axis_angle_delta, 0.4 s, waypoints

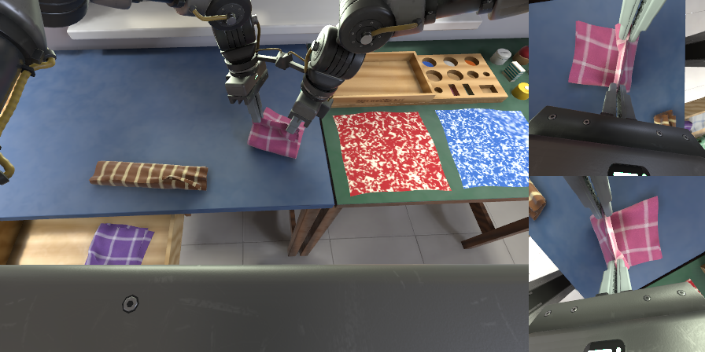R 513 -69 861, 1 28 -96, 92 -39 -11, 4. L 548 17 861, -21 -20 -96, -91 39 12, 4. Base. Head 0 62. Camera 115 0 1357, 47 0 -88, 0 -100 0

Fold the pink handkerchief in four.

right position: 2.8 -1.2 -3.6; rotation: 0.00 0.95 -0.30 0.4; gripper: 0.6
left position: 3.3 -1.0 -3.5; rotation: 0.43 0.70 -0.57 2.1; gripper: 0.6
base: 0.0 0.0 0.0
head: -0.2 0.0
